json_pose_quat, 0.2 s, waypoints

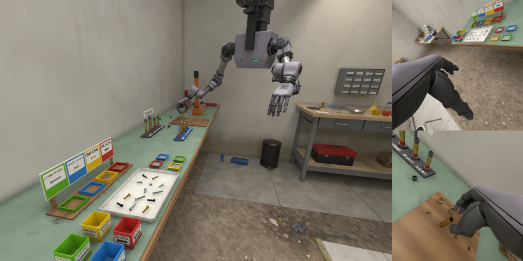R 321 -504 96, 0 0 -100, 64 -77 0, 36, tips 14 21 125, 23 72 125, 5 72 125, -11 40 66, -27 38 59. L 593 425 283, 0 0 -100, -100 0 0, 96, tips 15 12 123, 26 -105 124, 5 -106 125, -16 -106 122, -40 -102 103. Base. Camera 1518 723 464, -71 -63 -31, -66 75 2
{"right": {"position": [0.321, -0.504, 0.096], "rotation": [0.001, 0.940, 0.342, 0.000], "gripper": 0.036, "thumb": [0.014, 0.021, 0.125], "index": [0.023, 0.072, 0.125], "middle": [0.005, 0.072, 0.125], "ring": [-0.011, 0.040, 0.066], "little": [-0.027, 0.038, 0.059]}, "left": {"position": [0.593, 0.425, 0.283], "rotation": [0.000, 0.707, -0.707, 0.000], "gripper": 0.096, "thumb": [0.015, 0.012, 0.123], "index": [0.026, -0.105, 0.124], "middle": [0.005, -0.106, 0.125], "ring": [-0.016, -0.106, 0.122], "little": [-0.040, -0.102, 0.103]}, "base": [0.000, 0.000, 0.000]}

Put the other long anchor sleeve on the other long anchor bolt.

{"right": {"position": [0.321, -0.503, 0.060], "rotation": [0.001, 0.939, 0.344, -0.001], "gripper": 0.013, "thumb": [0.015, 0.032, 0.125], "index": [0.021, 0.062, 0.125], "middle": [0.005, 0.062, 0.125], "ring": [-0.012, 0.040, 0.065]}}
